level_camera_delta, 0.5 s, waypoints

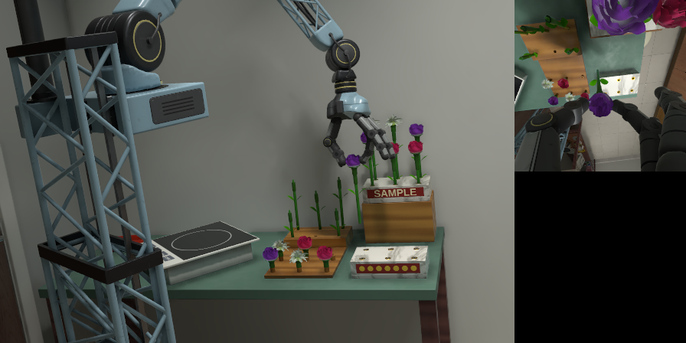R 212 380 1773, -3 98 -22, 89 -7 -44, 36, tips 0 -31 176, 30 99 173, 0 28 178, -30 101 174. Camera 666, -3 21 98, 99 13 0

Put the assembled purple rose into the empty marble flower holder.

R615510392499501499486t500505499i500500500m500492498r500500500
